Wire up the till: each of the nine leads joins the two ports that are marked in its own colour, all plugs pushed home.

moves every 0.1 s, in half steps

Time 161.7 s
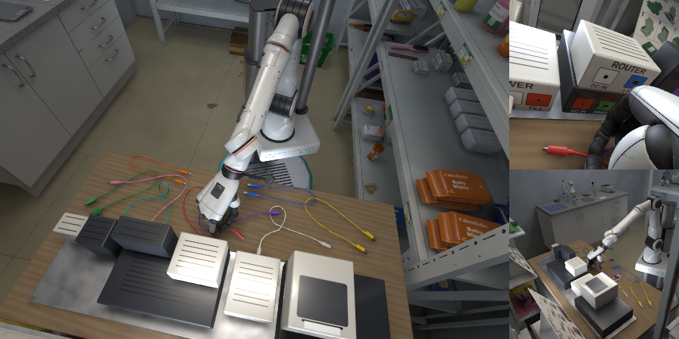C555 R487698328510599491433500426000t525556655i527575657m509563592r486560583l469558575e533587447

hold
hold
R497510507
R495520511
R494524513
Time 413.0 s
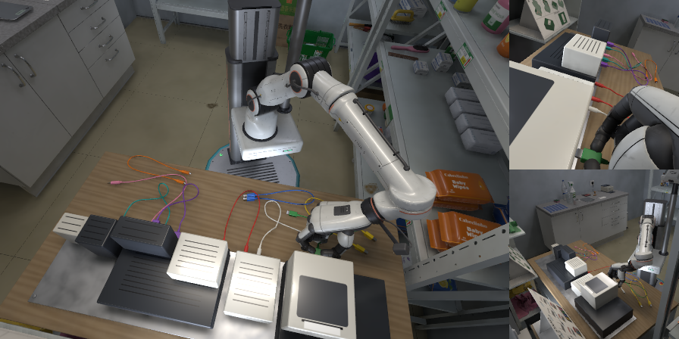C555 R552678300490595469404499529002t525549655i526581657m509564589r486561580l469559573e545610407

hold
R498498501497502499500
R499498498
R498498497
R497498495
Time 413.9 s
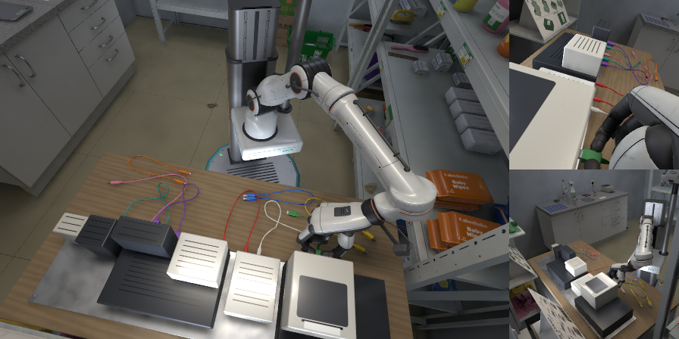C555 R552678299490594468405500530002t524549655i526581657m509564589r486561580l469559573e545610406

R497498492504502499500
R496498491504502499500
R495500489
R496500491502500499500
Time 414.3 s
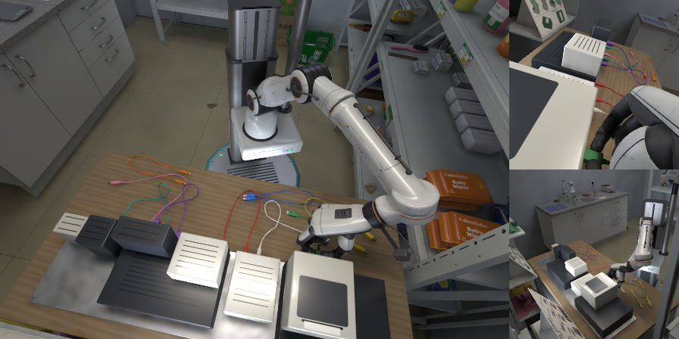C555 R552678298490595471405500531002t523550655i526582658m509564589r486561580l469559573e546613404

hold
hold
R496500493500500493500
R493498493498500487500
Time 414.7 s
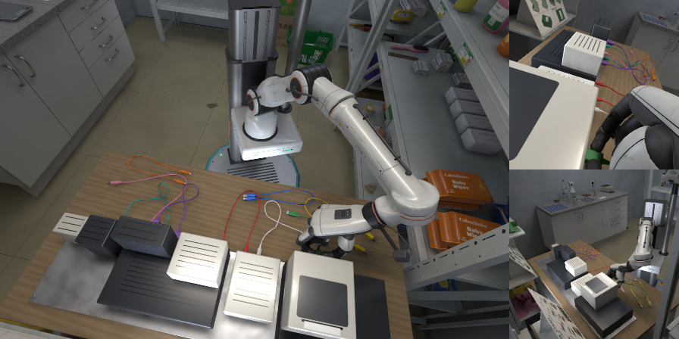C555 R552678298492595471405501532002t523550655i526582657m509564589r486561580l469559573e545613403

R492498491498498482500
R493498493497498485500
R496498493501498502500
R498498494505500518500
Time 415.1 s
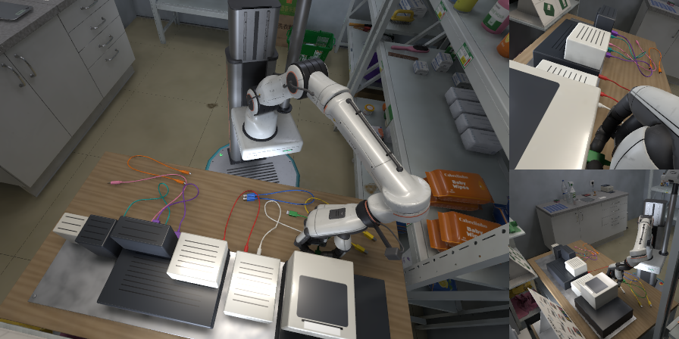C555 R552678297498595470405507531002t521550654i526582658m509564589r486561580l469559573e544611405

R498500494504500517500
hold
hold
R498500497500500500500
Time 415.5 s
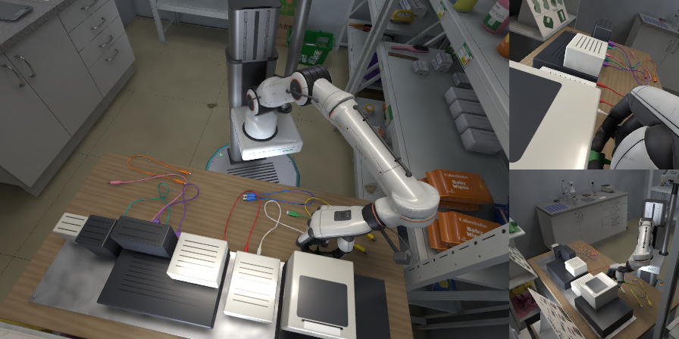C555 R552678297490595472405500531002t520550654i526582658m509564589r486561580l469559573e546613403

Rt510527486
hold
hold
hold
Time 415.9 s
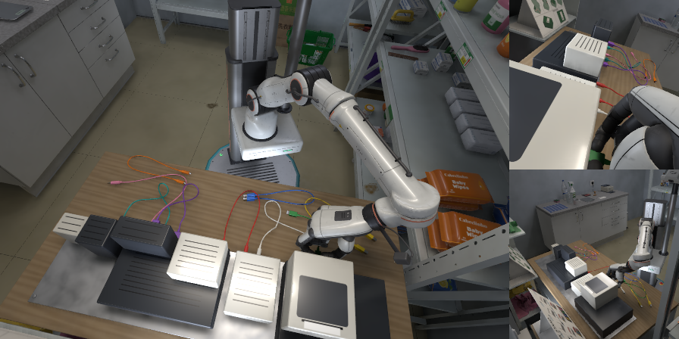C555 R552678297490595471405499531002t521550654i526582658m509564589r486561580l469559573e546614403

hold
hold
hold
hold
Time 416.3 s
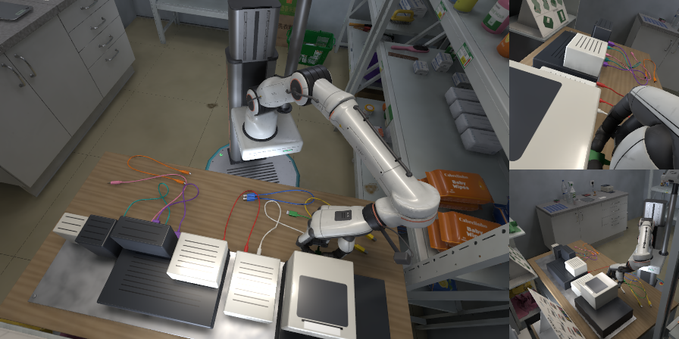C555 R552678297490595471405499531002t521550654i526582658m509564589r486561580l469559573e546614403

R496500498t507521490i504479487
R496498501t502507497i501492496
Rt500499500i499500500
Rt500498500i499501500
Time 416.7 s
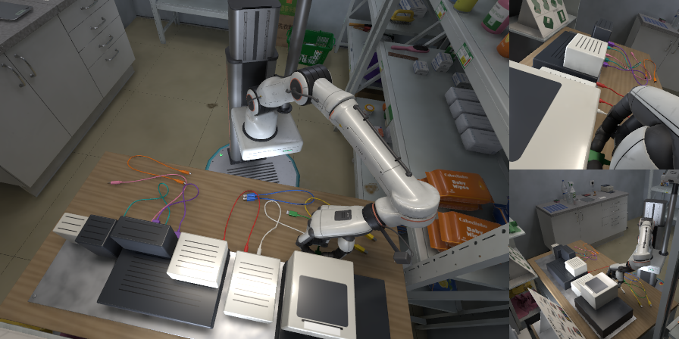C555 R552678297490595471405499531003t521549654i525582658m509564589r486561580l469559573e546613403

Rt500498500i500502500
Rt500498500i500502500
Rt501495500i499507499m500499503r500499502l500499502
Rt502493500i499507499m500499508r500498506l500500504
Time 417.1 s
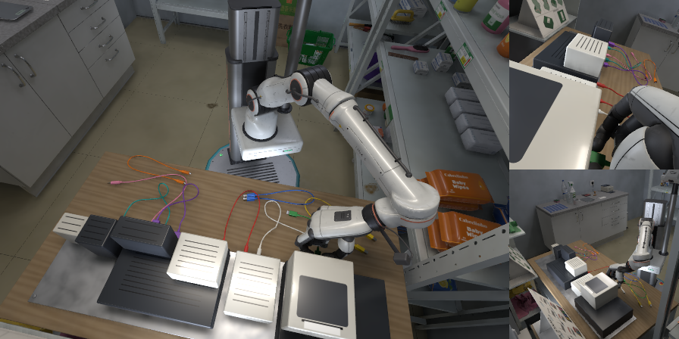C555 R552678297490595472405499531008t521545654i525586658m509564589r486561580l469559573e546613403

Rt503496500m500499508r500498505l500499505
Rt502500500i500501499m500500509r500498509l502496506
Rm500499508l501496505
Rt501502500m500500503r500499507l501499505
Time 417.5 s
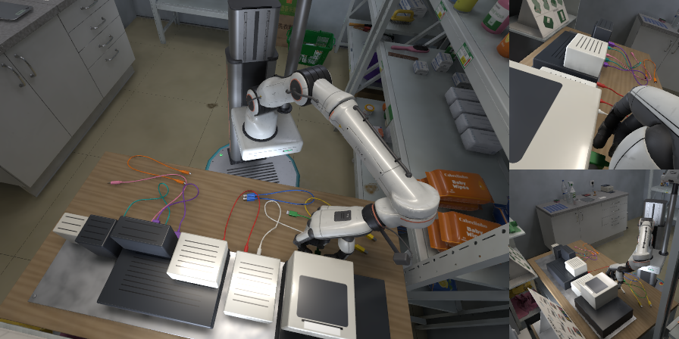C555 R552678297490595472405499531013t524542654i525590656m509563601r486557590l470555580e546613403

Rm500500503r500500503l500500503
Rm500500503r500500502l500500502
Rm500500503l500500502
Rm500500502
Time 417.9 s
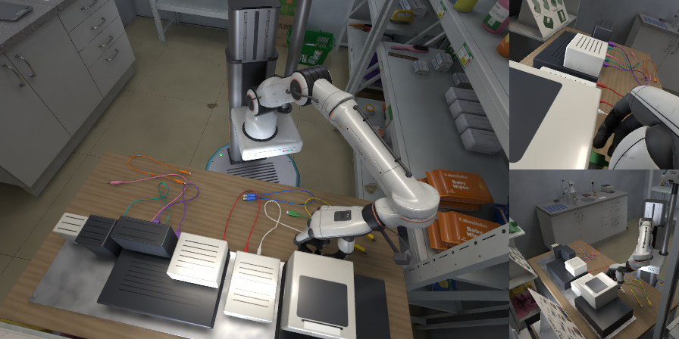C555 R552678297490595472405499531012t524543654i525590656m509562605r486557593l469555584e546613403

hold
hold
R501482512
R503464522
R506444530
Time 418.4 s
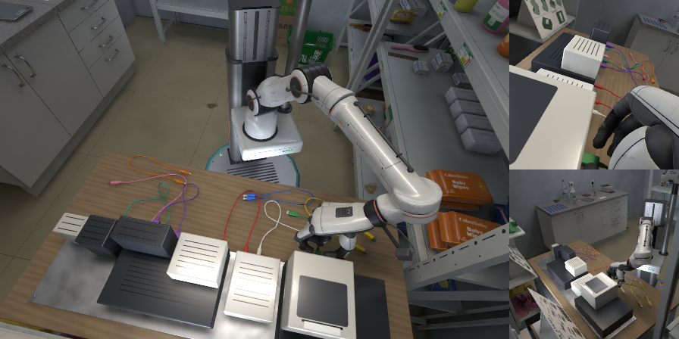C555 R552674299490595471405500531012t524543654i525590656m509562605r486557594l469556585e546612405

R505436533
R506432534
R506434534
R504446528
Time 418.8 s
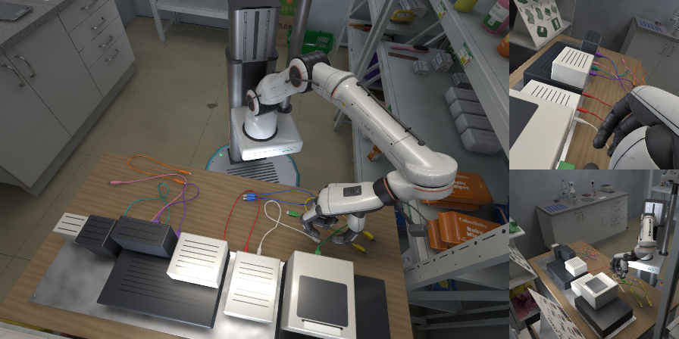C555 R554660306490595471405500531012t524543654i525590656m509562605r486557594l469556585e545607410

R502462521
R499484510
hold
R498500501
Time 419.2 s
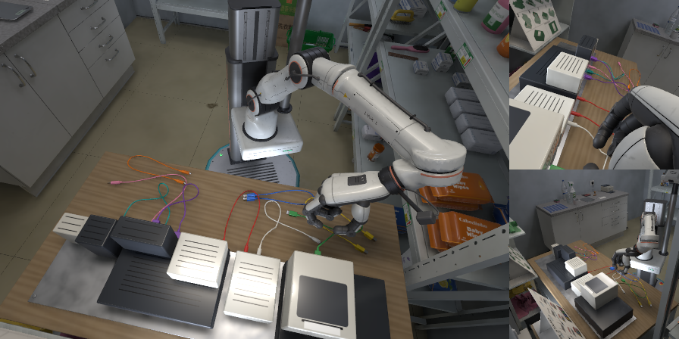C555 R555655308490595471405499531012t524543654i525590656m509562605r486557594l469556585e544606412

hold
hold
Rt500496506i498506508
Rt500480518i497524519
Rt501463522i496544520
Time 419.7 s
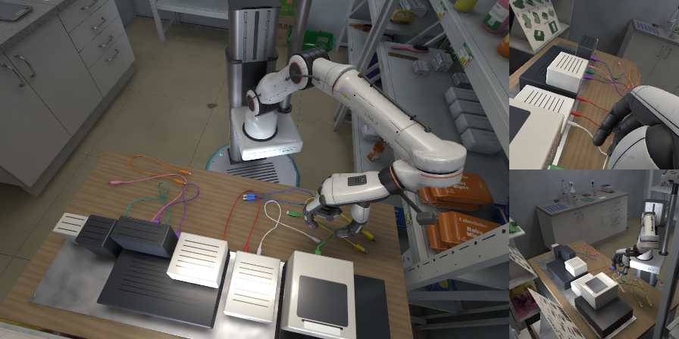C555 R555655308490595472405499531033t524531668i522608672m509562606r486557594l469556585e544606412

Rt500455515i499543511
Rt498461503
Rt496478497i501513497
hold
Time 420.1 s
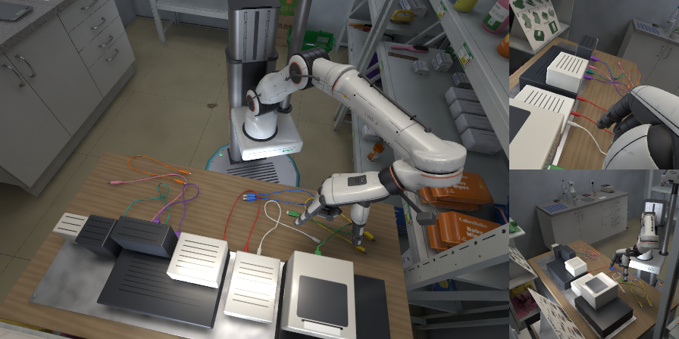C555 R555655308490595472405499531096t522486676i521643678m509562606r486557594l469556585e544606412

Rt499498499
hold
hold
hold
R499512506496496501500t500510501i500498500
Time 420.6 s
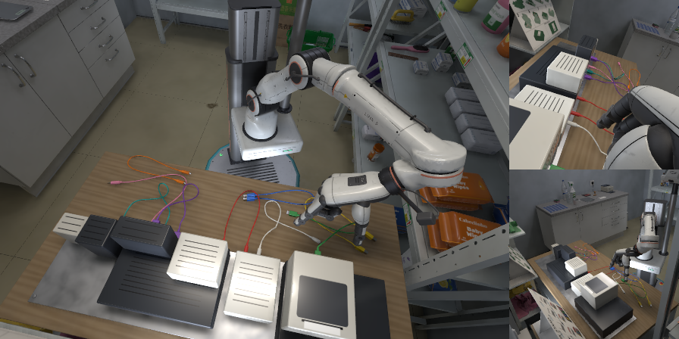C555 R555655308490595472405499531097t522485675i521643678m509562606r486557594l469556585e544606412

R499526510489494502500t500515501i500492500
R497538514483490504500t500516501i500492500
R499546513479486504500t500514501i500493499
R498552504479486504500t500514500i500492499
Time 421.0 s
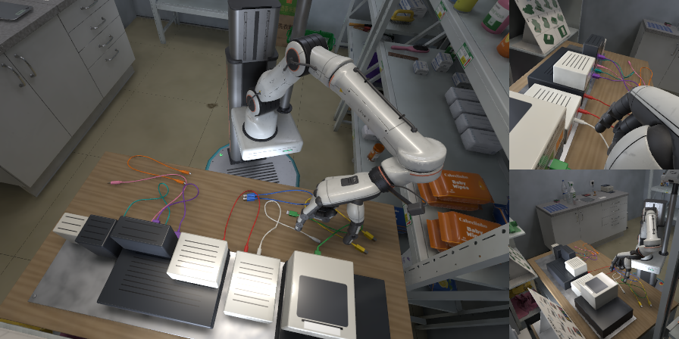C555 R555663310490591460403500524073t522503677i521633678m509562606r486557594l469556585e541599420

R496554493482488502500t500513500i500490500
R494546487489492502500t500511500i500489500
R493532486t500510500i500488500
R496514491t500510500i500489500
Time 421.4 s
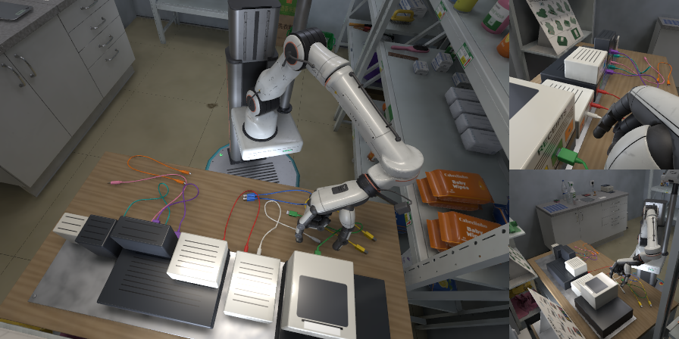C555 R554673307491587452402500518051t522518677i521619678m509562606r486557594l469556585e541598422

Rt500509500i500489500
Rt500508500i500488500
Rt500509500i500488500
Rt500509500i500487500
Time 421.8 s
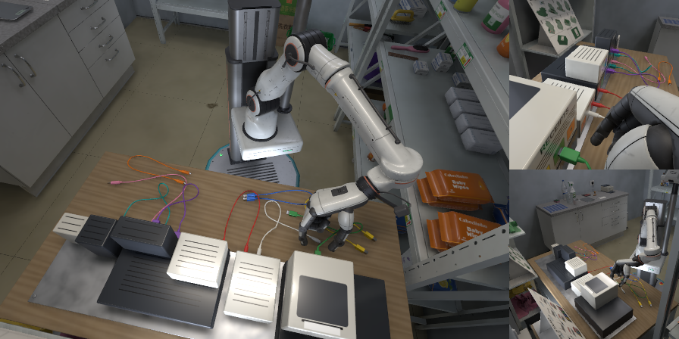C555 R554674306491587452402500518033t522529677i521604678m509562606r486557594l469556585e541598422

Rt500510500i500488500
Rt500509500i500494500
Rt500503500i500495500
Rt500499500i500498500
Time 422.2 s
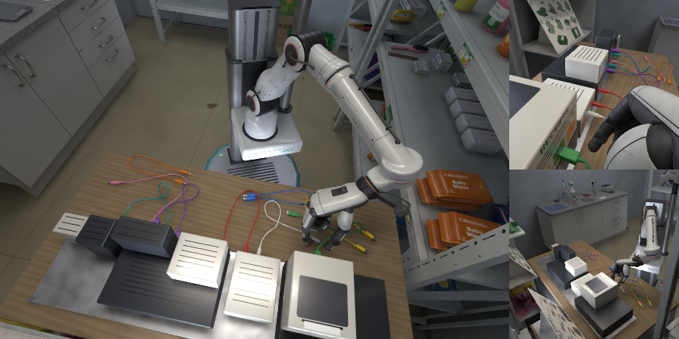C555 R554674306491587452402500518018t522539677i522594678m509562606r486557594l469556585e541598422

Rt500506498i501491498m500500498r500500499l501500499
Rt500503500i500499500m499500500r500500501l501500500
hold
Rr500500501
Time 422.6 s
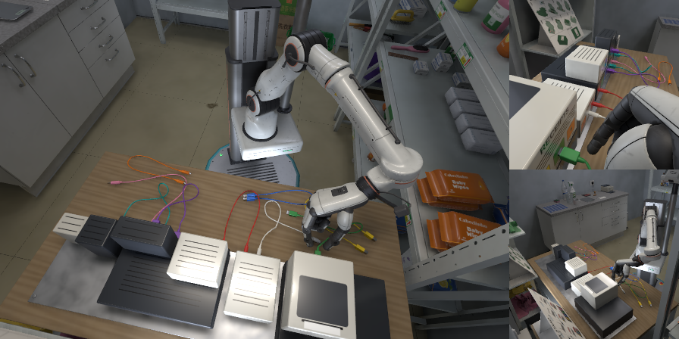C555 R554674306491587452402500518013t522542676i522590678m509562605r486557594l470556585e541598422

hold
R497500495
R495500482
R495500474
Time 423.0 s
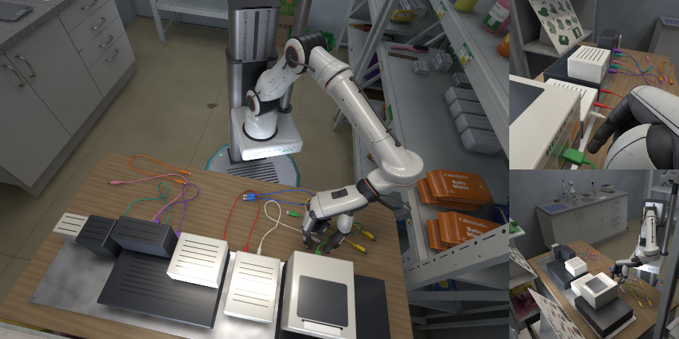C555 R554674303491588452402500518014t522541677i522591678m508562605r486557594l470556585e541599421

R495500474499500498500
R493500483
hold
hold
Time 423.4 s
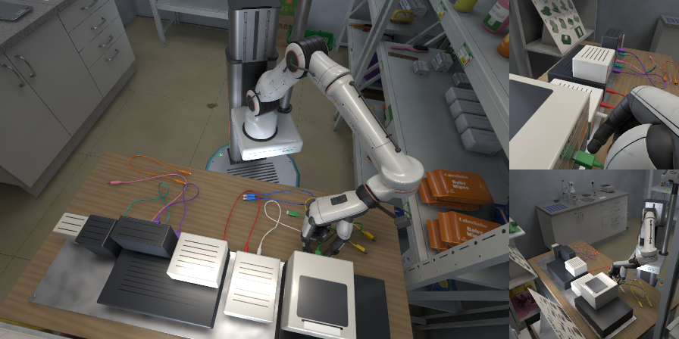C555 R553675300492587452402500518014t522541677i522591678m508562605r486557594l470556585e542601418

R498496501
hold
R498498501t500504500i501495500
Rt500506500i501494500
Ri501493500m499500500
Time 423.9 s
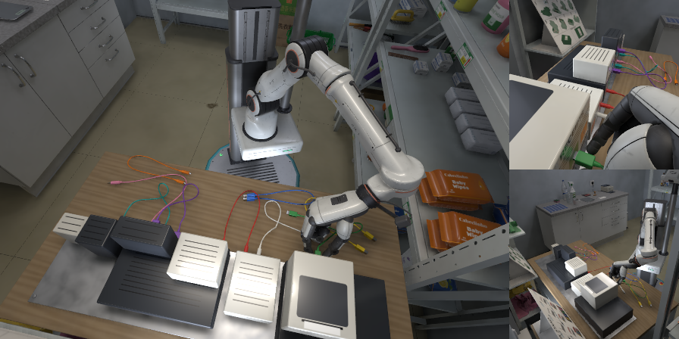C555 R553674300492587452402500518011t522543677i523589679m508562605r486557594l470556585e542601418

Rt500505500i501494500
Rt500505500i501494500
Rt500500499i500498499
Rt500507498i500492497m501500498r500500498l500500499
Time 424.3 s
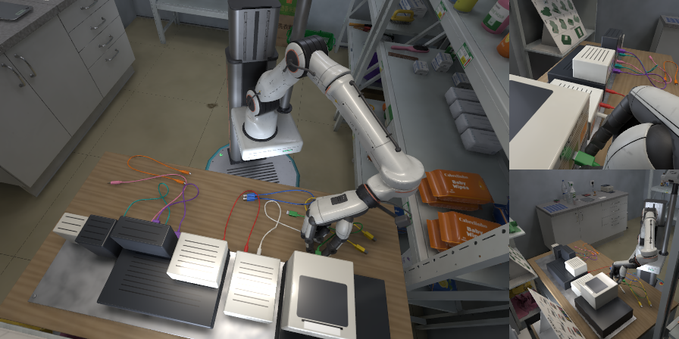C555 R553674300492587452402500518004t522548677i524583679m508562605r486557594l470556585e542601418

Rt501513496i501485495m501500495r500500496l500500496
Rt501518495i502482494r500500496l501500496
Rm501500495r500500496l501501496
Rt501518494i503482493m500500496r500500496l501501496
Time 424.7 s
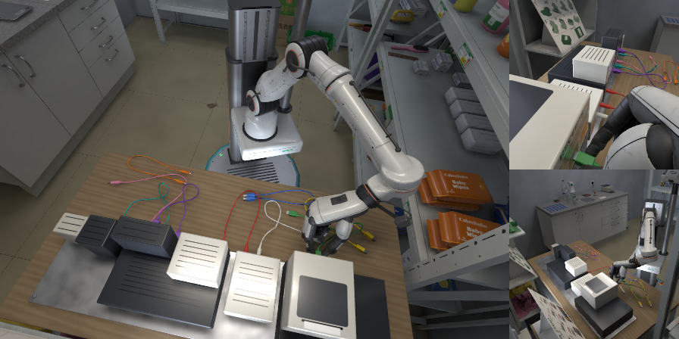C555 R553674300492587452402500518002t522549677i522582678m509563600r486557590l470556580e542601418

Rm500500496r500500496
Ri503482494m500500496r500501496l500501497
R499498503m500500496r500501496l500501497
R500498507m500500496r499501496l500501497
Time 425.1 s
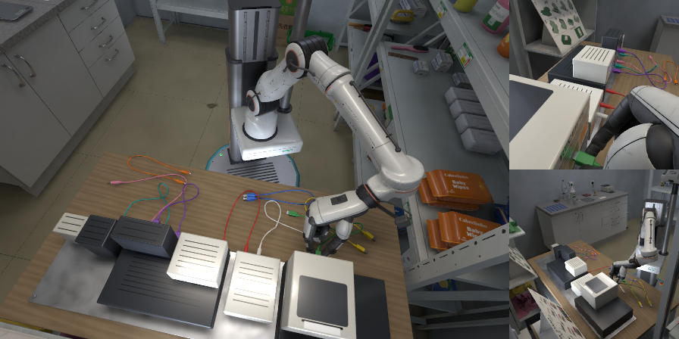C555 R553674300492587452402500518002t522549676i522582678m509563595r486558584l470558576e542601418

R501498509m500500496r499501496l500501497
R501498512t501517495m500500496
R501498512i503481493m500501496r500502498l500501498
hold
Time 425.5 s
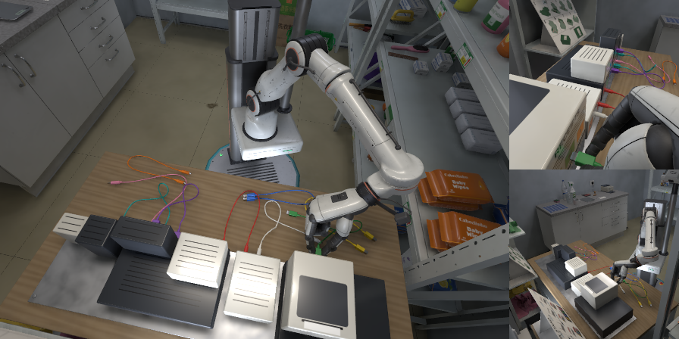C555 R554674302492587452402500518002t521549676i522582679m509563591r486558581l469559573e541600419

hold
Rr499502499
hold
R499498506t503519494
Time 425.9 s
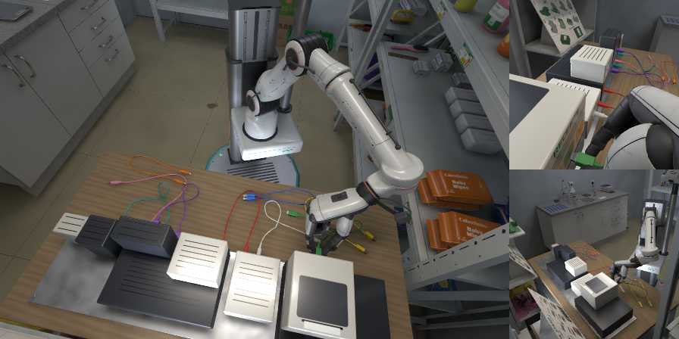C555 R554674302492587452402500518003t521549676i522581678m509564589r485561580l469559572e542600419

R502496528t503520494i504480493
R509488549
R516462559
R519438557
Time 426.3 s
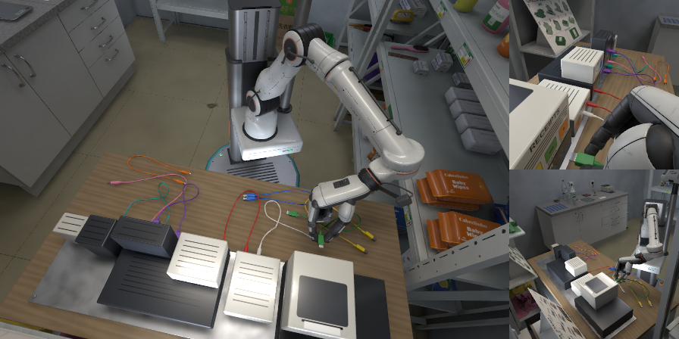C555 R556669312492587451402500518002t521550676i524582679m509564589r485561580l469559572e540596426

R518420545502492499500
R519412533503486501500
R518408524503482501500
R518406519500482500500
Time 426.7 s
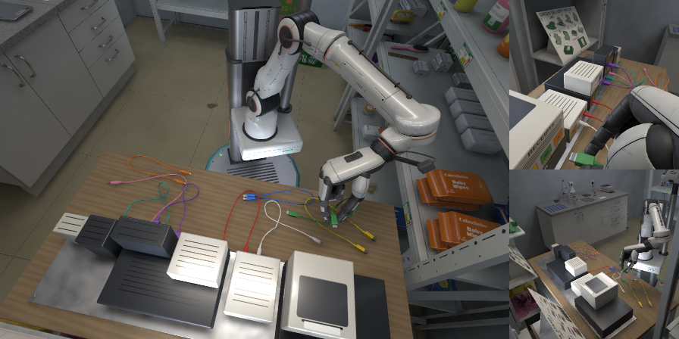C555 R561651318497588452400500507002t521550676i524582679m509564589r485561580l469559572e536592434

R514404517500482500500
R512406514500482500500
R509402511500480500500
R505404511500480500500
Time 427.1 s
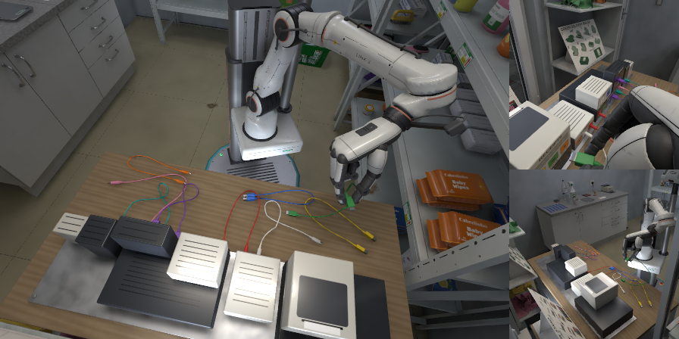C555 R564630321503588452400500493002t521550676i524582679m509564589r485561580l469559572e533590440

R501402509499480498500
R498404508499482498500t504519494i502479492
R494402506499482498500
R492404506500482500500
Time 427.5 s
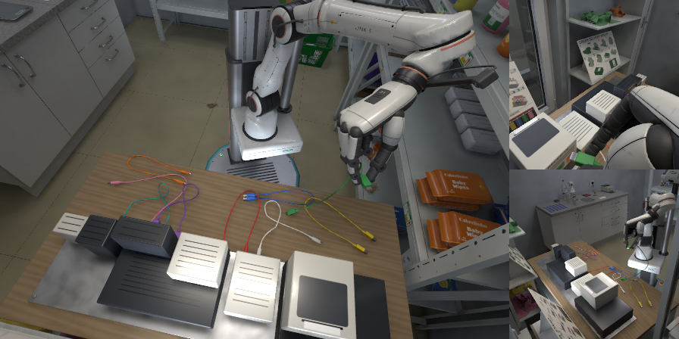C555 R564609323510588453402500479002t521550676i523582679m509564589r485561580l469559572e531589442

R488404503498488501500
R483406504497494499500
R471412507
R455422511
